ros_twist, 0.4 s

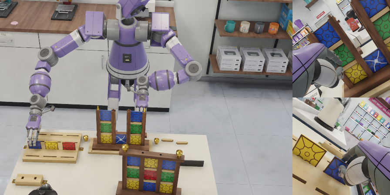R 590 -447 48, 44 0 -90, 90 0 44, 13, tips 20 63 113, 21 90 125, 4 91 125, -10 38 59. L 469 89 121, 48 0 -88, -88 -1 -48, 18, tips 21 -64 111, 21 -97 126, 4 -98 125, -10 -38 59. Base. Camera 2001 85 1367, -81 2 -58, -1 100 5

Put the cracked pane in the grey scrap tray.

right_twist: {linear: {x: 0.000, y: 0.000, z: 0.000}, angular: {x: 0.00, y: 0.00, z: 0.00}}
right_gripper: {position: 0.013}
right_thumb: {thumb_x: 0.000, thumb_y: 0.000, thumb_z: 0.000}
right_index: {index_x: 0.000, index_y: 0.000, index_z: 0.000}
right_middle: {middle_x: 0.000, middle_y: 0.000, middle_z: 0.000}
right_ring: {ring_x: 0.000, ring_y: 0.000, ring_z: 0.000}
left_twist: {linear: {x: 0.028, y: -0.187, z: -0.026}, angular: {x: 0.01, y: 0.07, z: 0.01}}
left_gripper: {position: 0.018}
left_thumb: {thumb_x: 0.000, thumb_y: 0.000, thumb_z: 0.000}
left_index: {index_x: 0.000, index_y: 0.000, index_z: 0.000}
left_middle: {middle_x: 0.000, middle_y: 0.000, middle_z: 0.000}
left_ring: {ring_x: 0.000, ring_y: 0.000, ring_z: 0.000}
cmd_vel: {linear: {x: 0.000, y: 0.000}, angular: {z: 0.000}}
